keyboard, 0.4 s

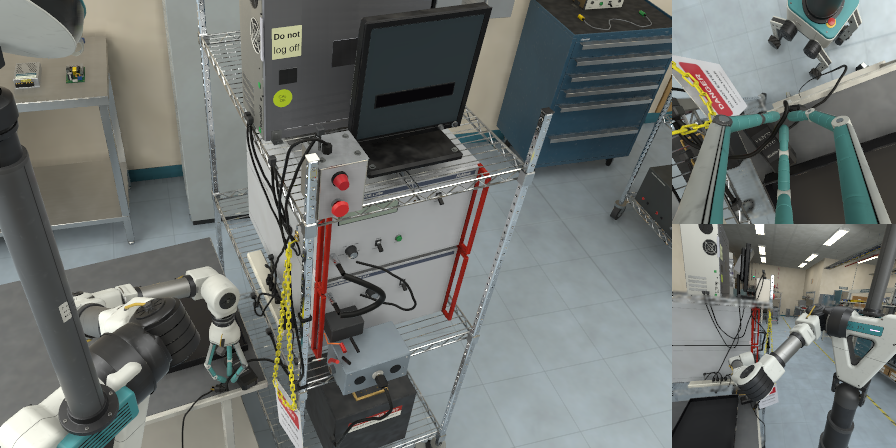R -203 1553 1054, 4 98 -19, -88 13 47, 14, tips 0 -14 199, 12 7 198, -12 7 199. Base. Camera 1608, 4 67 74, 100 -6 0

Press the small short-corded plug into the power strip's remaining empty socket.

> f1 x1 thumb 0 4 0 index -3 -2 0 middle 3 -2 0
